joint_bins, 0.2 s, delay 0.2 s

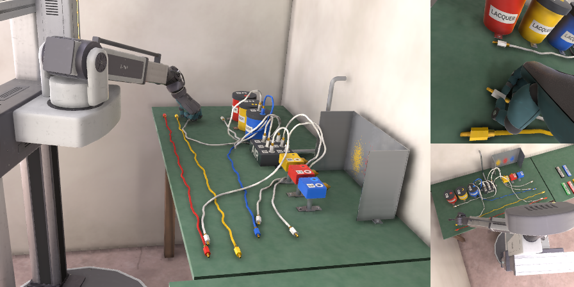R joints -76 73 170 -28 -59 99, 276 668 801, -16 28 -95, 98 -8 -19, 0, tips 19 35 104, 19 58 104, 7 33 80, -8 30 73, -16 31 63. Torso joints 696. Base. Camera 611 -1306 1518, -10 92 -38, 99 13 5

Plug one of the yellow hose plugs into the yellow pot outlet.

128 132 125 129 124 126 1 128 128 128 128 128 128 128 128 127 128 128 127 128 128 128 128 128 128 128
